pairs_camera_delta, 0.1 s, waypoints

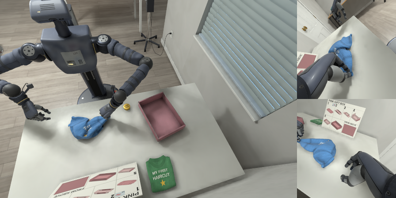R -632 104 852, 36 39 85, 35 79 -51, 15, tips 14 26 124, 15 68 125, 7 44 74, -10 40 66, -21 39 59. L -278 112 925, -7 54 84, 91 -31 28, 0, tips 14 -39 125, 17 -52 126, 6 -45 63, -10 -43 56, -22 -42 51. Base. Camera 1677, 5 -53 -85

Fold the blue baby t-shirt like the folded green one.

R: position x=+0 y=+0 z=+0 thumb thumb_x=+0 thumb_y=+0 thumb_z=+0 index index_x=+0 index_y=-1 index_z=+0 middle middle_x=+0 middle_y=+0 middle_z=+0 ring ring_x=+0 ring_y=+0 ring_z=+0 little little_x=+0 little_y=+0 little_z=+0 | L: position x=+11 y=+5 z=+2 rotation rx=+0.0 ry=+0.4 rz=+0.6 grip=+1 thumb thumb_x=+4 thumb_y=-22 thumb_z=-8 index index_x=+4 index_y=+21 index_z=-9 middle middle_x=+0 middle_y=+0 middle_z=+0 ring ring_x=+0 ring_y=+0 ring_z=+0 little little_x=+1 little_y=+1 little_z=+1 | base forward=+0 left=+0 turn_left=+0.0
